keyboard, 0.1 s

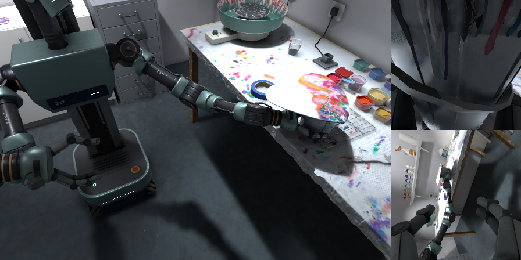R -256 489 353, 87 33 36, -15 88 -44, 79, tips 0 -49 145, 12 47 147, -12 47 147. L 444 618 600, 99 7 -12, -12 0 -99, 94, tips 0 55 146, 12 -58 147, -12 -54 147. Camera 678, 0 73 68, 100 0 0

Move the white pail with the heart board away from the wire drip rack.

R> d5 r2 s2 i1 L> a17 r1 s11 e1 x15
